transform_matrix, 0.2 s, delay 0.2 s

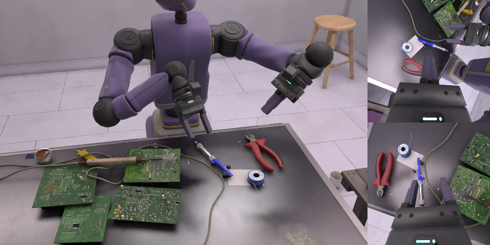R 394 1 166, 68 25 -69, 37 -93 2, 46. L 445 164 251, 10 -69 -72, -82 -46 33, 0. Camera 1182 -161 735, -82 12 -56, 16 99 -2
right matrix: 0.640 0.366 0.675 0.394 0.264 -0.931 0.254 0.001 0.721 0.016 -0.693 0.166; gripper: 0.046
left matrix: 0.556 -0.825 0.102 0.445 -0.557 -0.461 -0.690 0.164 0.617 0.327 -0.716 0.251; gripper: 0.000

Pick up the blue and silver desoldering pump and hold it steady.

right matrix: 0.692 0.348 0.632 0.373 0.257 -0.937 0.235 0.031 0.674 -0.001 -0.738 0.140
left matrix: 0.657 -0.753 0.032 0.454 -0.553 -0.510 -0.659 0.150 0.512 0.415 -0.752 0.237
